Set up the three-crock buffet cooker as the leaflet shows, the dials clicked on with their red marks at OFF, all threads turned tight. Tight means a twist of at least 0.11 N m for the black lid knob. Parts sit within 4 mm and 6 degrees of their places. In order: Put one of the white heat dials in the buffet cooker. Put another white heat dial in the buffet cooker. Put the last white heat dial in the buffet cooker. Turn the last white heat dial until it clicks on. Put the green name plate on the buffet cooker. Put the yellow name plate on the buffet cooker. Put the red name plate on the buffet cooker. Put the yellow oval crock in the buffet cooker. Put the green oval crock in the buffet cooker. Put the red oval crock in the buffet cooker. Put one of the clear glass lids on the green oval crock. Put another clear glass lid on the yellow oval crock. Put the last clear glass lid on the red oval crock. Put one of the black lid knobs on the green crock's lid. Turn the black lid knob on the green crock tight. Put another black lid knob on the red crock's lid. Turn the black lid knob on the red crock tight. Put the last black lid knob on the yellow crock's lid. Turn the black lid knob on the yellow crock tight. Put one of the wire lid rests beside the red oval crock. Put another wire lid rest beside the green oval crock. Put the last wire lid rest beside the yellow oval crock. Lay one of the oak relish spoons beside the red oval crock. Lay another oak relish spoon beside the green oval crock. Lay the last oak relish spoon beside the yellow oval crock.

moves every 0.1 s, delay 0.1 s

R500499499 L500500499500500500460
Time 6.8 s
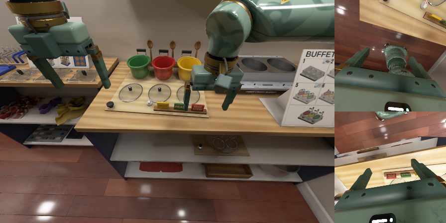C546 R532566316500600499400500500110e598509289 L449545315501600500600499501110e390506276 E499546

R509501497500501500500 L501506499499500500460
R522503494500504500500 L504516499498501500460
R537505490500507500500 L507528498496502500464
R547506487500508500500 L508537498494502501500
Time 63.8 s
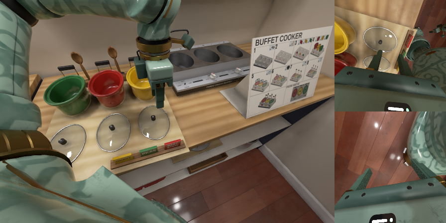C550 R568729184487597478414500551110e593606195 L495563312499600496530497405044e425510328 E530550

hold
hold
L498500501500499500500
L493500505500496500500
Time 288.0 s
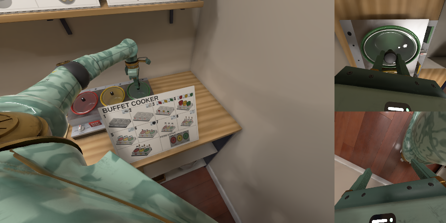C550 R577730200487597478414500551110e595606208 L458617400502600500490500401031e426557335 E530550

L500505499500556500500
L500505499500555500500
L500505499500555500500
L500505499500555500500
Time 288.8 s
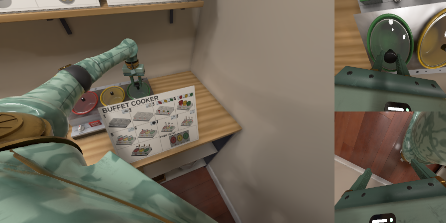C550 R577730200487597478414500551110e595605208 L457617400502600501402501520031e426560334 E530550

L500505499499556500500
L500505499499544500500
L500505499500522500500
hold
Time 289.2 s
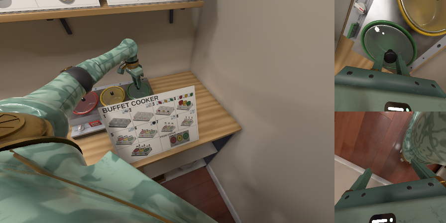C550 R577730200487597478414500551110e595605208 L457617400502600501437501578031e427561334 E530550

hold
L500505499499500500513
hold
L500503500500499500500
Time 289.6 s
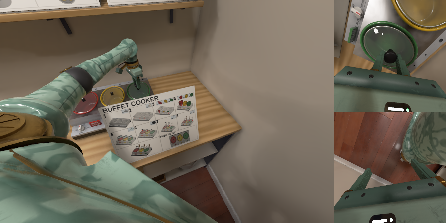C550 R577730200487597478414500551110e596605207 L458618400502600500439501579044e427562334 E530550

hold
L500498499500496500500
L500499500500477500500e498495500
L500499500500456500500
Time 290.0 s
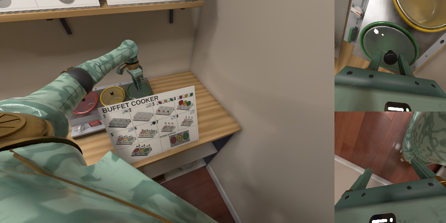C550 R577730200487597478414500551110e596605207 L458618400502600500434501575044e427561334 E530550

L500498500500446500500
L500498499500445500500
L500498500500444500500
L500498500500444500500
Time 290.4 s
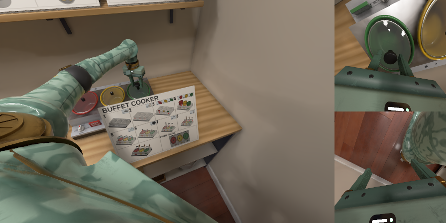C550 R577730200487597478414500551110e596605207 L458618400502600500400502505044e426560334 E530550

L500499500500445500500
L500499500500445500500
L500499500500444500500e499494501
L499499499500444500500
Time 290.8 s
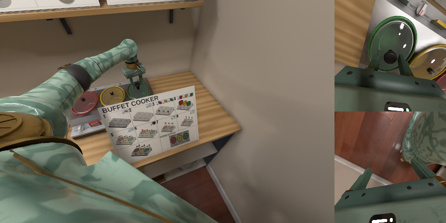C550 R577730200487597478414500551110e595605207 L458617400502600500429502430044e426558334 E530550

L499499499500444500500
L500500499499445500500
L501499500499445500500
L500499500500445500500
